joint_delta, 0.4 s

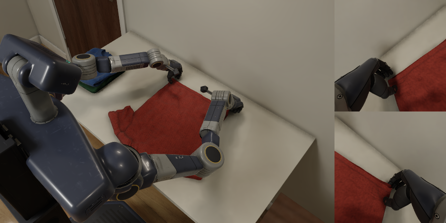R joints 18 70 -75 42 48 -48 27, 733 -166 819, 4 0 -100, 100 4 4, 34, tips 15 22 124, 21 71 125, 4 72 125, -12 71 122, -27 74 109. L joints 18 72 -82 44 50 -48 35, 729 158 820, 3 0 -100, -100 0 -3, 34, tips 15 -22 124, 21 -71 126, 4 -71 125, -12 -71 122, -28 -73 110. Torso joints 535. Base. Camera -117 -566 1897, 47 43 -77, 68 -74 0

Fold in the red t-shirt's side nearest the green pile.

R495502503490504503494501t500500500i500500500m500499500r500500500l500500500 L498500501496500501498499t500500500i500500500m500500500r500501500l500500500 B500500500
